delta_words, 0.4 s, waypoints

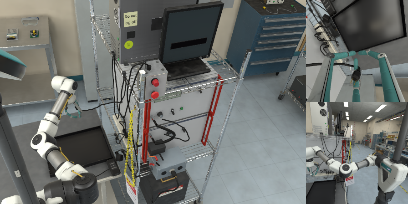R -394 1361 1336, 22 97 9, -84 14 52, 18, tips 0 -12 200, 11 6 200, -20 6 201. Base. Camera 1608, 4 67 74, 100 -6 0

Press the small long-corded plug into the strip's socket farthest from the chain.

R right 0 tipaway 0 close 4t500500500i500500500m507501499 B500500500
